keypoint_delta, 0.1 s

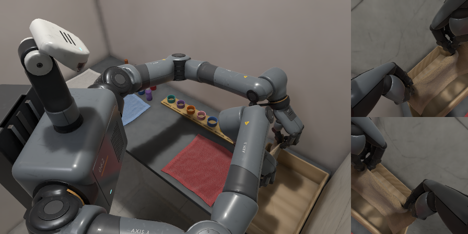R 224 717 431, -4 100 2, 81 4 -59, 0, tips 13 52 118, 24 48 121, 6 61 126, -13 53 122. L 329 718 557, -3 100 3, -69 -4 73, 0, tips 19 -44 121, 25 -59 126, 6 -56 125, -13 -50 121. Base. Camera 933, -3 72 69, 100 4 0

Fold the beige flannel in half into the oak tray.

R501509494497500504497501503t509526484i499487493m500484493r500500500 L502509493495498503495499503t505467480i498528487m500511494r500500500
